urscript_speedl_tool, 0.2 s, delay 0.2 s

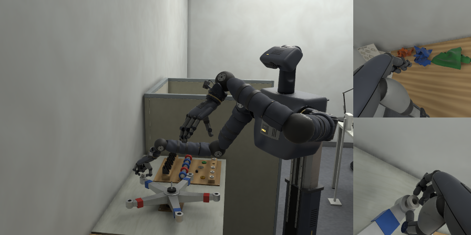R -187 830 1808, 1 100 -1, -94 1 34, 19, tips 16 23 106, 17 71 108, 6 43 73, -10 41 64, -22 40 57. L 73 393 1205, 0 100 0, 90 0 43, 96, tips 15 12 123, 21 -106 124, 4 -106 125, -13 -107 122, -28 -104 102. Base. Camera 1672, 0 26 97, 100 0 0

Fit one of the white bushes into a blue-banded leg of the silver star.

speedl(in_tool([0.001, 0.000, -0.039, 0.00, 0.00, 0.00]), a=5) # right
rq_move(203) # right
set_thumb([0.000, 0.000, 0.000]) # right
set_index([0.000, 0.000, 0.000]) # right
set_middle([0.000, 0.000, 0.000]) # right
set_ring([0.000, 0.000, 0.000]) # right
set_little([0.000, 0.000, 0.000]) # right
speedl(in_tool([0.000, 0.000, 0.000, 0.00, 0.00, 0.00]), a=5) # left
rq_move(0) # left
set_thumb([0.000, 0.000, 0.000]) # left
set_index([0.000, 0.000, 0.000]) # left
set_middle([0.000, 0.000, 0.000]) # left
set_ring([0.000, 0.000, 0.000]) # left
set_little([0.000, 0.000, 0.000]) # left
set_base([0.000, 0.000, 0.00])
